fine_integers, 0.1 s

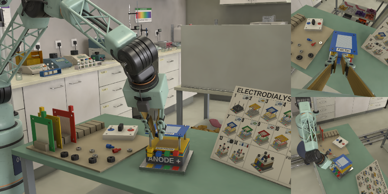R 861 -349 1000, 7 53 -85, 99 -14 0, 16. Base. Camera 1005 -1465 1397, -15 96 -23, 99 15 -3
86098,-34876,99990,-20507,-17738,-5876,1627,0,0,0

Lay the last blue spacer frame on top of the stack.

86098,-34876,97391,-20519,-17737,-5887,1080,5,10,-1
